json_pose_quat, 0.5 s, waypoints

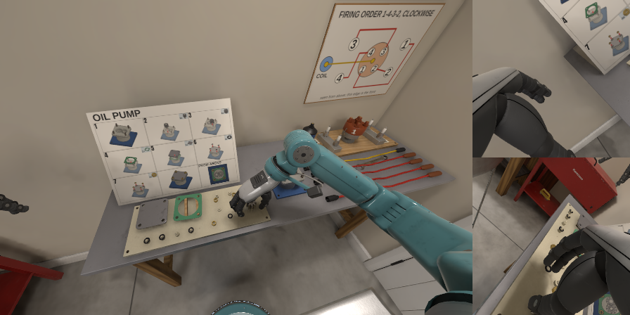R 376 -118 56, 0 0 -100, 0 100 0, 46, tips 15 17 124, 23 78 125, 7 78 125. L 398 410 151, 0 0 -100, -100 0 0, 96, tips 15 12 123, 21 -106 124, 4 -106 125. Base. Head -14 44. Camera 170 -20 480, 69 -18 -70, -25 -97 0
{"right": {"position": [0.376, -0.118, 0.056], "rotation": [0.000, -0.001, 1.000, -0.002], "gripper": 0.046, "thumb": [0.015, 0.017, 0.124], "index": [0.023, 0.078, 0.125], "middle": [0.007, 0.078, 0.125]}, "left": {"position": [0.398, 0.410, 0.151], "rotation": [0.000, -0.707, 0.707, 0.000], "gripper": 0.096, "thumb": [0.015, 0.012, 0.123], "index": [0.021, -0.106, 0.124], "middle": [0.004, -0.106, 0.125]}, "base": [0.000, 0.000, 0.000], "head": [-0.249, 0.775]}

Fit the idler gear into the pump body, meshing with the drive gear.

{"right": {"position": [0.411, -0.129, 0.056], "rotation": [0.000, -0.001, 1.000, 0.002]}}
